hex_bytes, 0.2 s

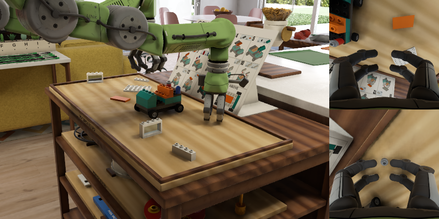R 153 389 1009, 0 100 0, -22 0 -98, 25, tips 19 -22 130, 18 20 130, -18 20 130, -18 -20 130. L -57 293 1210, 1 100 0, -80 1 60, 26, tips 18 21 130, 18 -21 131, -18 -20 130, -18 21 130. Base. Camera 404, 0 34 94, 100 -1 0

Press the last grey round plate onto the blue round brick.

800800800800800800CA980080080080081F8068008228098007E18067B1A2C7F8801802623CA2800800800800800800800800800800800800800800800
